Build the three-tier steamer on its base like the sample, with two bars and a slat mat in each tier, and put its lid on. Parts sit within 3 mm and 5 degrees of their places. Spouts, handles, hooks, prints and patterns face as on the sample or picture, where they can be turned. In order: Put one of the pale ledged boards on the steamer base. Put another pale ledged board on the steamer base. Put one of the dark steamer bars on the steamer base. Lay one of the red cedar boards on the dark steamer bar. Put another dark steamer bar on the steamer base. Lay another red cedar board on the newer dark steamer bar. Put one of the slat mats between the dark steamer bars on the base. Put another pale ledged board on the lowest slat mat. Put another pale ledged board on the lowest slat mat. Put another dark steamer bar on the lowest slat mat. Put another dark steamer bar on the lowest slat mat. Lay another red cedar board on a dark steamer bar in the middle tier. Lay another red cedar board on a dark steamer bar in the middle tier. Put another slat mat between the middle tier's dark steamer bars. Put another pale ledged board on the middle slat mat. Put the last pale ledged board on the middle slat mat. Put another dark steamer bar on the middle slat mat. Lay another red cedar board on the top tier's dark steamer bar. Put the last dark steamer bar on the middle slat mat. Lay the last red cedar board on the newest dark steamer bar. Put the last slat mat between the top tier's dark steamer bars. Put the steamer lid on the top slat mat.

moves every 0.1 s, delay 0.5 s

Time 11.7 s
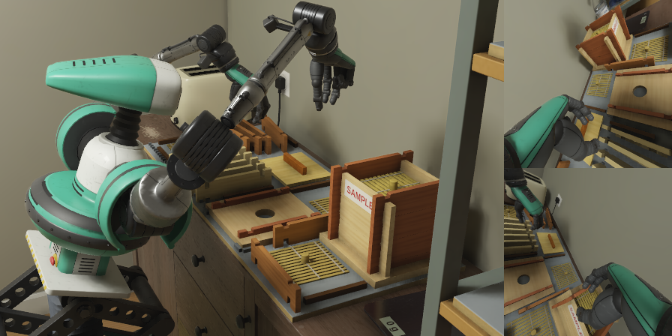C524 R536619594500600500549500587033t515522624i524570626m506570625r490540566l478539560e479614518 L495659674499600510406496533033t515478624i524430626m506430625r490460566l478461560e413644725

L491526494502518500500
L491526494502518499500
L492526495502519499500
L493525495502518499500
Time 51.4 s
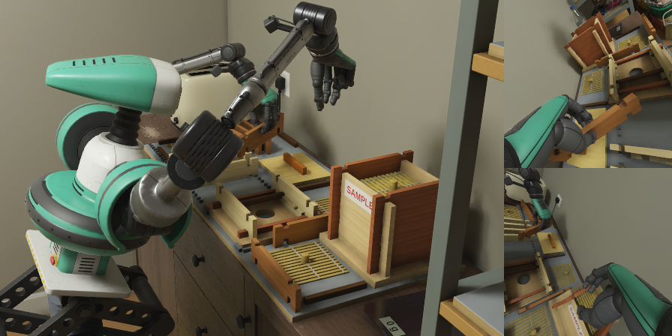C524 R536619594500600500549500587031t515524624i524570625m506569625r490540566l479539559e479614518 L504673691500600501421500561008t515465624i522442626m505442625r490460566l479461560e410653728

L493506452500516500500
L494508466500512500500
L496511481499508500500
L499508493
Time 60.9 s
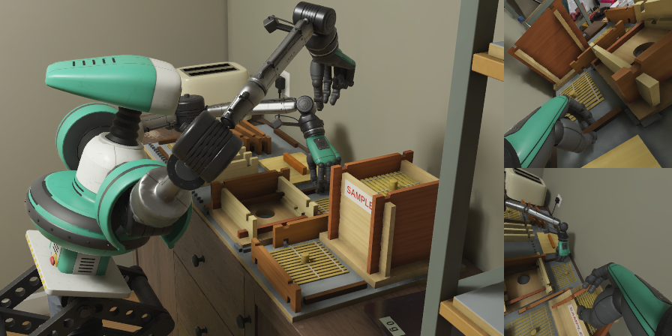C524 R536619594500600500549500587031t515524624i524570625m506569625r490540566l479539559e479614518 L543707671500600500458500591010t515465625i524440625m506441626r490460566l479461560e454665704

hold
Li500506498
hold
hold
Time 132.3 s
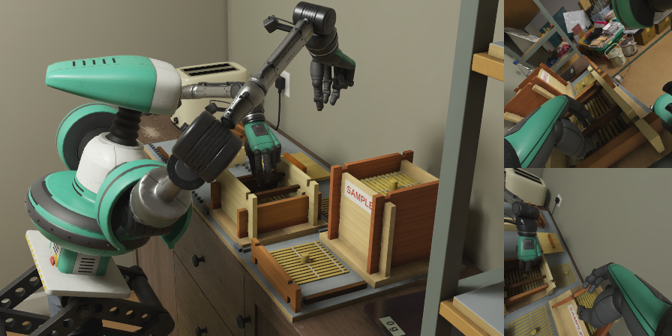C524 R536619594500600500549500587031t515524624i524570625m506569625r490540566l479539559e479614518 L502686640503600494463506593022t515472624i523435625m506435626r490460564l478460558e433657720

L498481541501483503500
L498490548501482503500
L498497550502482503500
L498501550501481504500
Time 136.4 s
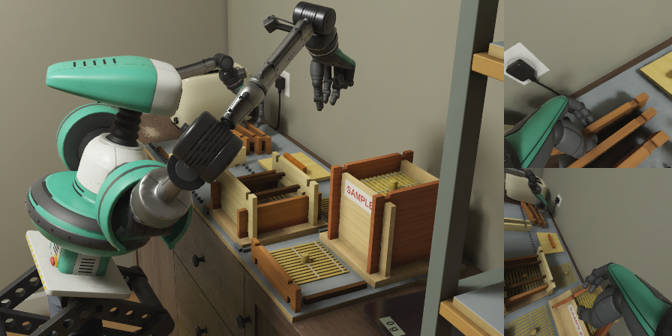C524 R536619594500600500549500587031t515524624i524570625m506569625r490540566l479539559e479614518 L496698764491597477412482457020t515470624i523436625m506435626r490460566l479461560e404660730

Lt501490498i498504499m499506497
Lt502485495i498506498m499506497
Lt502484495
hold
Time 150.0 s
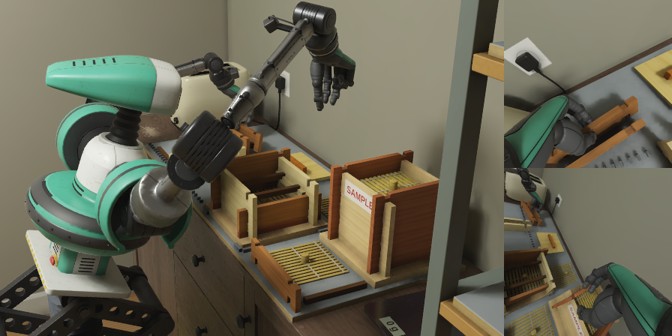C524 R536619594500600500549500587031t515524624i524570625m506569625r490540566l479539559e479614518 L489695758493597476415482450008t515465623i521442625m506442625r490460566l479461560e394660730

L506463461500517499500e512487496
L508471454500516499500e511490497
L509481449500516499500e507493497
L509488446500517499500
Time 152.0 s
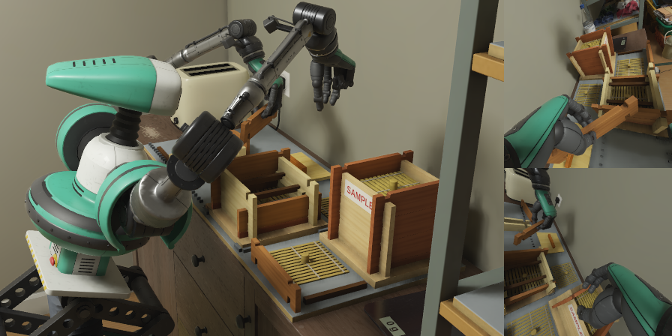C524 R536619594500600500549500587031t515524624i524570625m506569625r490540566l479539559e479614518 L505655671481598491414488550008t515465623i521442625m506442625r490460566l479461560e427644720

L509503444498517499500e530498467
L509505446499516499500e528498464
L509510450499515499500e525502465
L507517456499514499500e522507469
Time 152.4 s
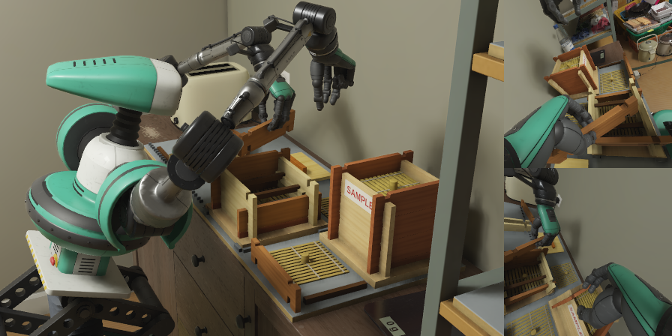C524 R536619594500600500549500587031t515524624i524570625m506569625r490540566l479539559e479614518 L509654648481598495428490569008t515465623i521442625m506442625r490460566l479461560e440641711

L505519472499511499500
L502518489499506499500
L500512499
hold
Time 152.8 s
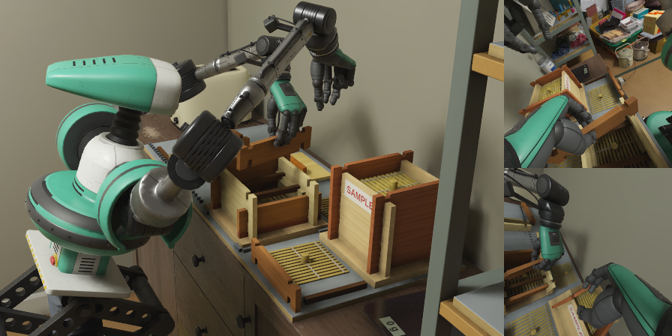C524 R536619594500600500549500587031t515524624i524570625m506569625r490540566l479539559e479614518 L513655625481598498447491584008t515465623i521442625m506442625r490460566l479461560e453640697

L499500500500500500500
hold
L500499500
hold
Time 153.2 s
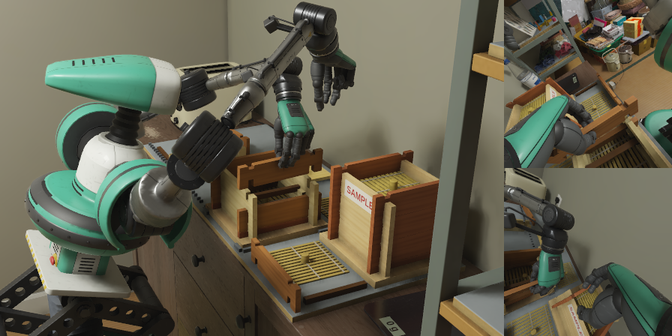C524 R536619594500600500549500587031t515524624i524570625m506569625r490540566l479539559e479614518 L515663612481598500461493592008t515465623i521442625m506442625r490460566l479461560e460644688

L500500500499500500500
L499502499498501499500
L499504500497502499500
L499505501495502499500
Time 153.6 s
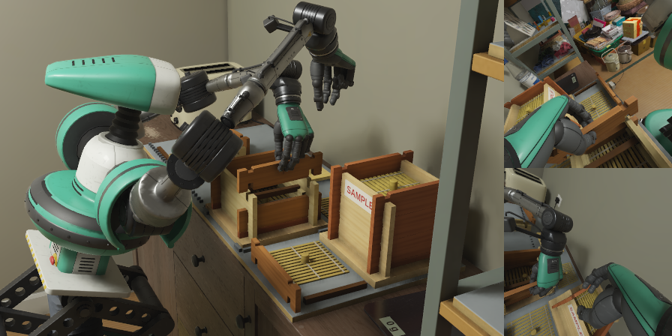C524 R536619594500600500549500587031t515524624i524570625m506569625r490540566l479539559e479614518 L515664612482598500461493592008t515465623i521442625m506442625r490460566l479461560e460644689

L499508501496502499500
L500512501
L500513500
L499513500
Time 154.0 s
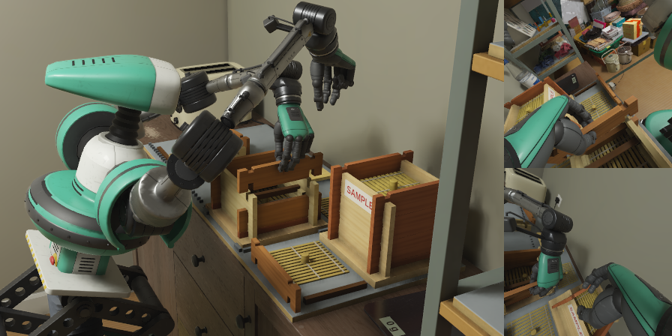C524 R536619594500600500549500587031t515524624i524570625m506569625r490540566l479539559e479614518 L515664612482598499462494592008t515465623i521442625m506442625r490460566l479461560e460645689

L499512500
L500511500e498502504
L500510500
L500508500
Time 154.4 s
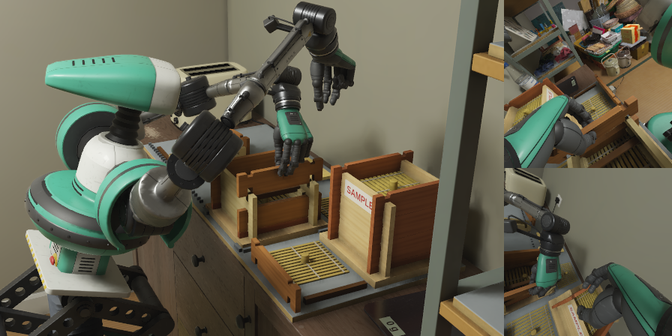C524 R536619594500600500549500587031t515524624i524570625m506569625r490540566l479539559e479614518 L515668612483598494464499593008t515465623i521442625m506442625r490460566l479461560e460649692

L500506500
hold
hold
hold
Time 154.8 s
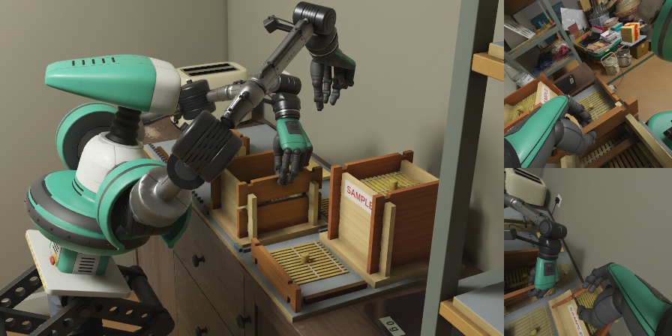C524 R536619594500600500549500587031t515524624i524570625m506569625r490540566l479539559e479614518 L515673612483598494464499593008t515465623i521442625m506442625r490460566l479461560e459651693

Lt501495498i500503499m500503499
Lt499500500i500501500m500501500
Lt500501500i500499500m500499500
Lt500501500i500498500m500498500
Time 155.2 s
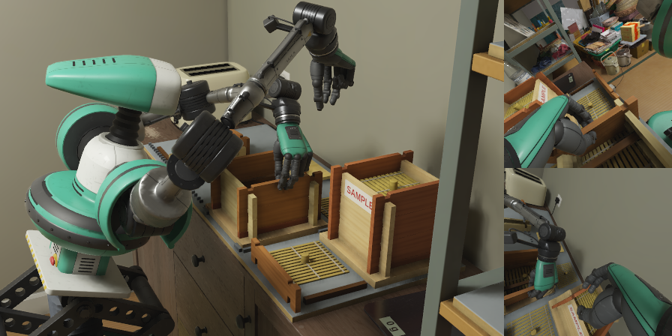C524 R536619594500600500549500587031t515524624i524570625m506569625r490540566l479539559e479614518 L515676612483598494464499593008t515465623i521442625m506442625r490460566l479461560e459652694

Lt500502500i500497500m500497500
Lt500502500i499497500m500497500
Lt500505500i500494500m500493500
L499499500i502495500
Lt500504501
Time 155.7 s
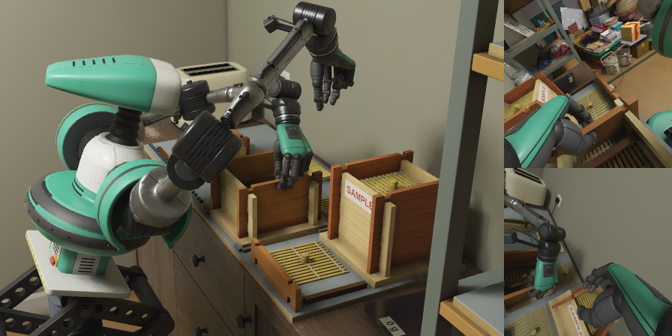C524 R536619594500600500549500587031t515524624i524570625m506569625r490540566l479539559e479614518 L515676612483598494464499593010t515467624i521441626m506442626r490460566l479461560e459652694

Li502499500
L500494500t500505501i501495500m500495500
L500485500t500507500i501494500m500493500
L503474502500498499500
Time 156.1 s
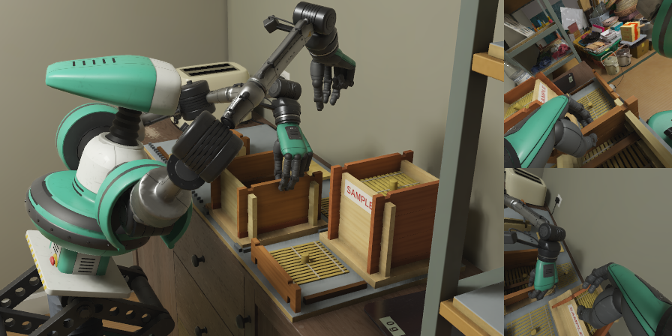C524 R536619594500600500549500587031t515524624i524570625m506569625r490540566l479539559e479614518 L515676612483598494464499593019t515470624i521436626m506436625r490460566l479461560e459652694

L509466507500492499500i500497500
L519470514500487498500
L529485521501483497500e496486500
L534499524502481497500e496491502
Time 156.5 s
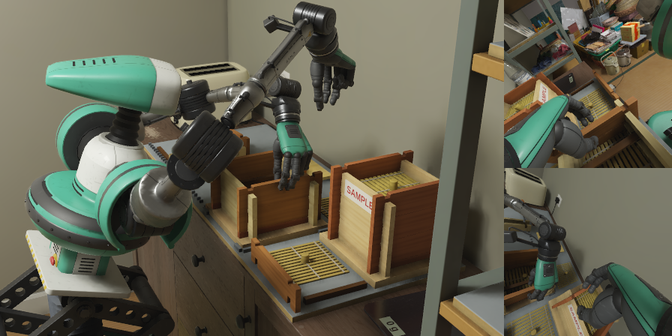C524 R536619594500600500549500587031t515524624i524570625m506569625r490540566l479539559e479614518 L515674612483598494464499593028t515474625i523432626m506431625r490460566l479461560e459652694

L536508525502480497500e497497503
L536514525502480497500e499500502
L534516525502480497500e499500502
L533518524502480497500
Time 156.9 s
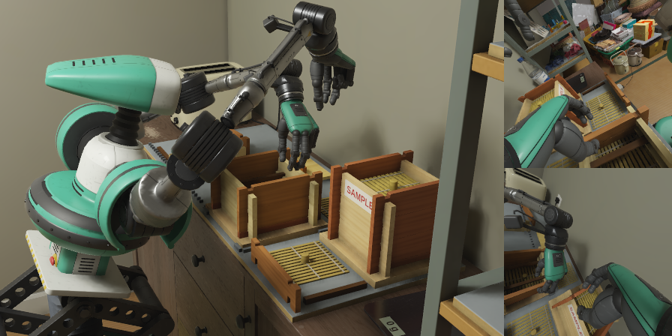C524 R536619594500600500549500587031t515524624i524570625m506569625r490540566l479539559e479614518 L521663616486599493452500588037t515479624i524427626m506427626r490460566l479461560e459646692

L533521523503480498500
L533523522503480498500
L532524522503480498500
L530527520503481498500
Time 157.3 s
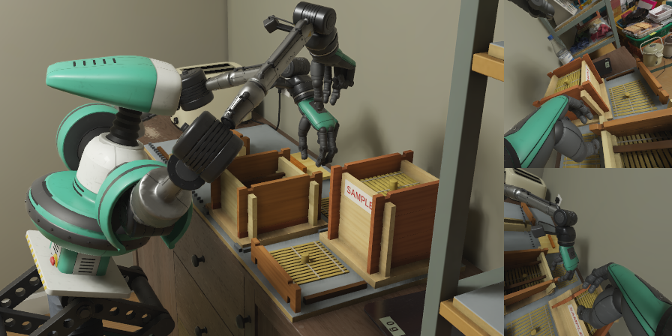C524 R536619594500600500549500587031t515524624i524570625m506569625r490540566l479539559e479614518 L536667627492599492429500571037t515479624i523427626m506427626r490460566l479461560e458644693

L527531518504481498500e506504491
L522535515504481498500e505502492
L516537511503481498500
L509534506502485499500
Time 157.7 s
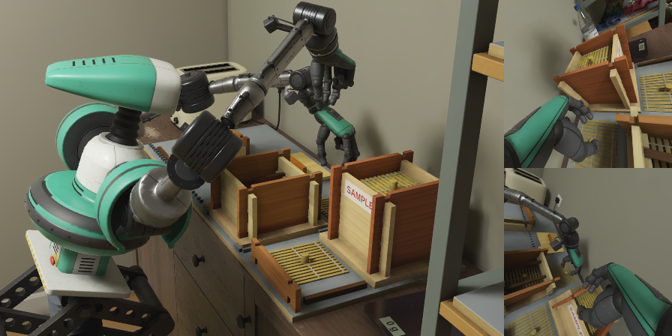C524 R536619594500600500549500587031t515524624i524570625m506569625r490540566l479539559e479614518 L550675637496600494412500547037t515479624i523427626m506427626r490460566l479461560e459645691

L504528501502491499500
L501517500501496499500
hold
hold
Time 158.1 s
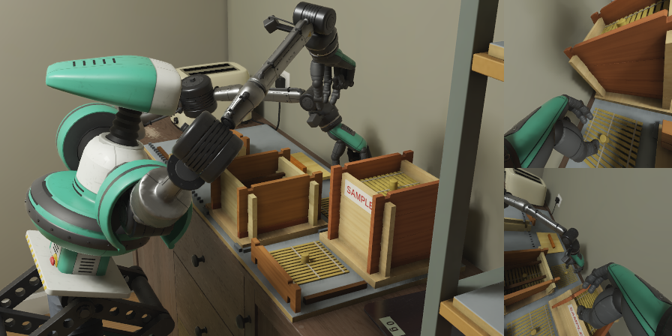C524 R536619594500600500549500587031t515524624i524570625m506569625r490540566l479539559e479614518 L561689644499600498402500522037t515479624i523427626m506427626r490460566l479461560e461647688

hold
L500507503501499501500t500498500i500502500m500502500
L500514506t501494499i500503499m500503499l500500499
L500517505t500497500i500503500m500502500l500499500
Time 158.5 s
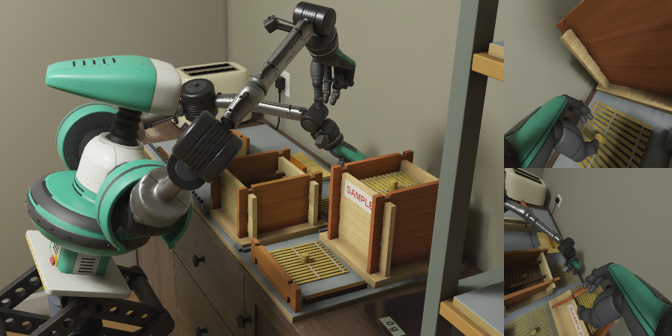C524 R536619594500600500549500587031t515524624i524570625m506569625r490540566l479539559e479614518 L563699645501600500400501510037t515479624i523427626m506427626r490460566l479461560e462650687

L500514502t500498500
L500509500500499500500t500495499i500503499m500503499r500500499l500500499
Lt501492499i500504499m500505499r500500497l500500497
Lt500499500i500501500m501502500r500500501l500501500
Lt500500501r500500501l500500501
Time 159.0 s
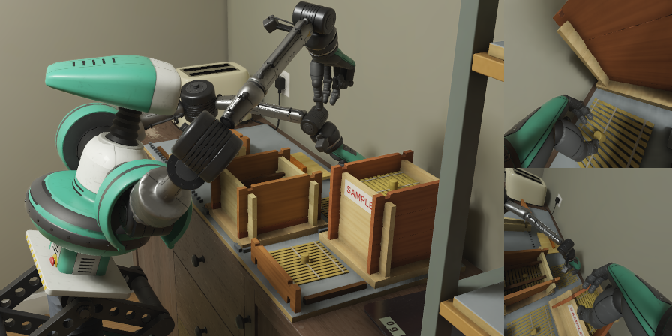C524 R536619594500600500549500587031t515524624i524570625m506569625r490540566l479539559e479614518 L563701646500600501400500509036t515479624i523428626m506428625r490460566l479461560e462652687

Li500499501m500500501
L500500500t500495500i500506500m500507500
Lt500496500i500511500m500511500
L499501500t500495500i500506500m500505500
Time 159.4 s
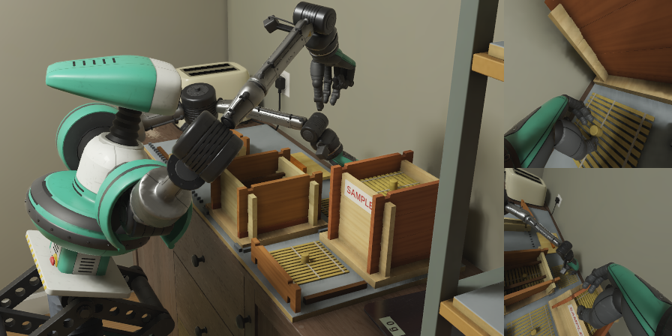C524 R536619594500600500549500587031t515524624i524570625m506569625r490540566l479539559e479614518 L563706647500600501400500508026t515472624i523433624m506431624r490460565l479461558e463653688

Lt500497500i500505500m500505500
Lt500496500i500503500
Lt500496500
Lt500495499i500503499m500502499
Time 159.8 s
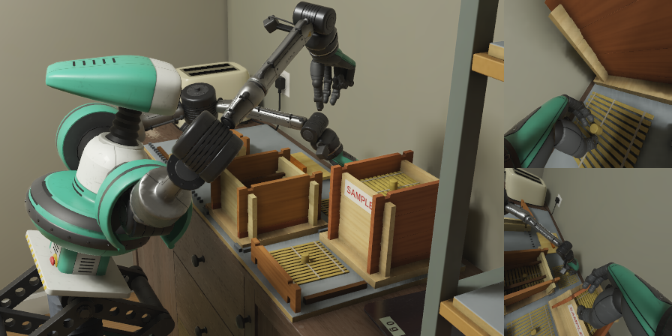C524 R536619594500600500549500587031t515524624i524570625m506569625r490540566l479539559e479614518 L563706647500600501400500508021t515470624i524435625m506435625r490460566l479461559e463653688

L500500499t501491497i499505498m500504498r500500497l500500497
Ll501500497
Lt501497499i499503499m500502499r500500497
Lr500500497l501499498
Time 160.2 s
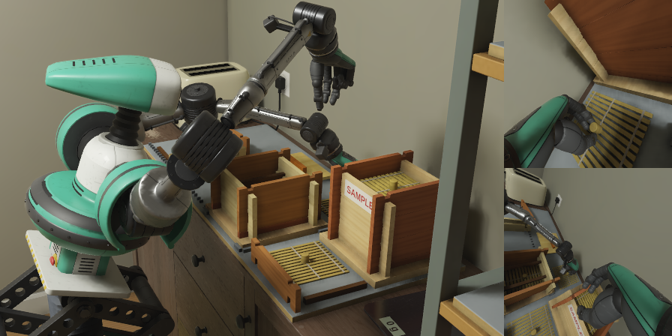C524 R536619594500600500549500587031t515524624i524570625m506569625r490540566l479539559e479614518 L563706647500600501400500508011t515467624i524441626m506442625r490460566l479461559e463653688

Lm500499501l500500498
L500498500t499505502i501497501m500497502r500500504l500500503
L500491500t500500501i500499500m500499500r500500504
L500486500t499503501i501497501m500498501
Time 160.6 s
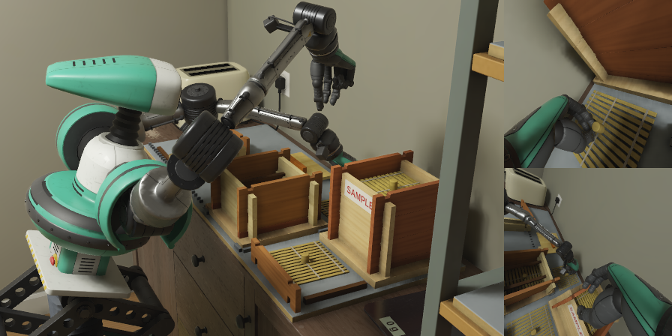C524 R536619594500600500549500587031t515524624i524570625m506569625r490540566l479539559e479614518 L563706647500600501400500508000t516459622i523446624m506446624r490460563l479461557e463654688

L499489500r500499502
hold
hold
L500499500t500501500i500499500m500499500
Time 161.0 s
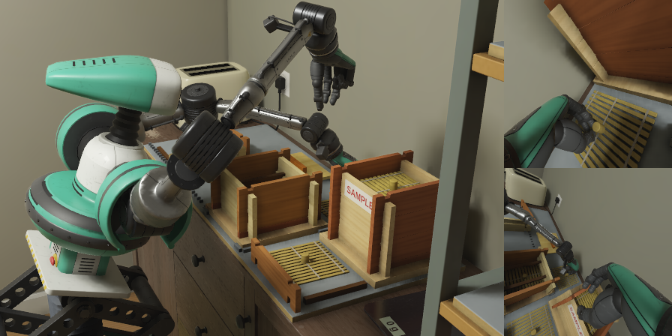C524 R536619594500600500549500587031t515524624i524570625m506569625r490540566l479539559e479614518 L563706647500600501400500508001t516461623i523445624m506445624r490460562l479461556e463654688

L499497498t500506500i500494500m500493500
L498494496t500512500i500488500m500488500
L497494493500501500500m500488500
L497496492t500508500i500492500
L497498492i500497500
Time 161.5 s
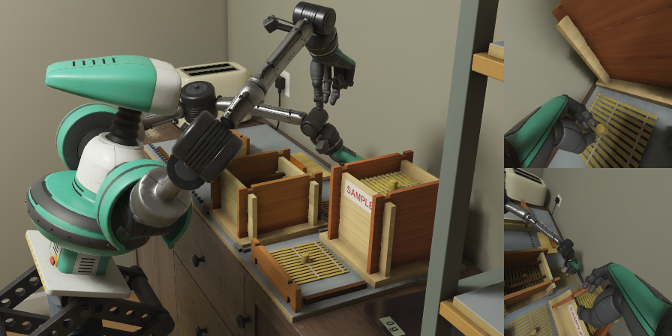C524 R536619594500600500549500587031t515524624i524570625m506569625r490540566l479539559e479614518 L563702647500600501400500508007t515464624i524442625m506443625r491459566l479461559e462652688

L497498493
hold
hold
L500500500
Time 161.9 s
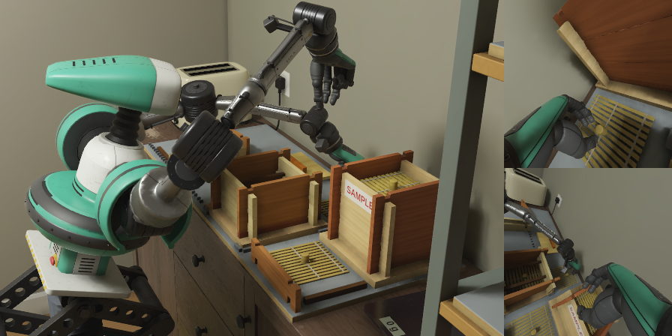C524 R536619594500600500549500587031t515524624i524570625m506569625r490540566l479539559e479614518 L562701645500600501400500509026t515473624i524433625m507433625r491459566l479461559e462651687

hold
hold
hold
L500505500499501499500t500494500i500505500m500506500
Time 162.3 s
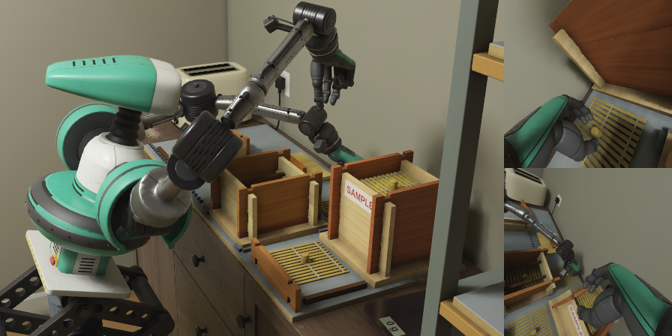C524 R536619594500600500549500587031t515524624i524570625m506569625r490540566l479539559e479614518 L561700643500600501400500509032t515477624i524430625m507429625r491459566l479461559e462651687

L500511500t500489500i500511500m500511500
L500514500t500488500i500512500m500512500
L500512500t501497499i500501499m500501499r500500499
L499508500t501494498i499501499m500501498r499500498l500500499
Lt501489496i499503498m499503497r499500497l500500497
Lt501485495i499508498m499508497r500500497
Lt501487496r500500497
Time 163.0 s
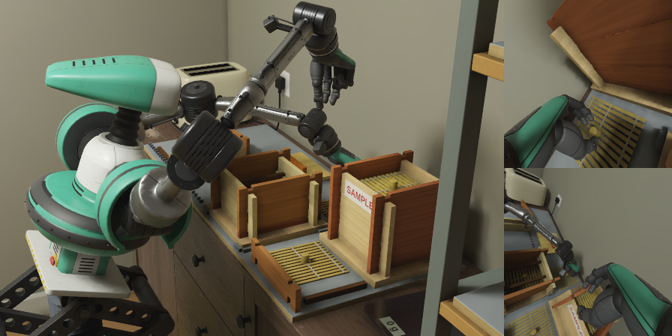C524 R536619594500600500549500587031t515524624i524570625m506569625r490540566l479539559e479614518 L561702643500600500400500510023t515472624i524434625m507434626r491459566l479461559e462652688

L500498500r500500497l501499498
L500490500r500500497l501499498
L500479499m500506498r500500497l501499498
L500465499i498507498r500500497l500500498e497483496
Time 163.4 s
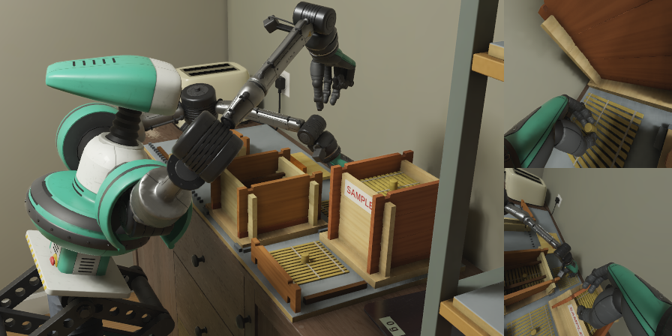C524 R536619594500600500549500587031t515524624i524570625m506569625r490540566l479539559e479614518 L561706643501600500400501510012t515465623i523438625m506438624r490459565l479461558e463654688

L499453499
L499446500t501487496i498508498r500499497l500500498
L499446500
L500445500
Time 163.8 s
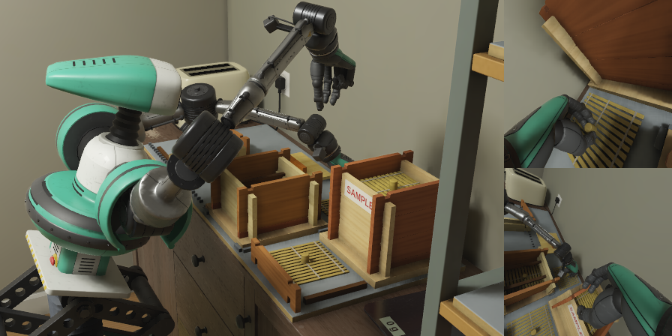C524 R536619594500600500549500587031t515524624i524570625m506569625r490540566l479539559e479614518 L561705643501600500400501510010t515464623i524439625m506440624r490460561l479460555e463653688

L500445500r500499499l500499499e499478482
Re500500500 L498446499500501500500e498478479
L496447499500503500500
L496459499500509500500i499508497r499499499
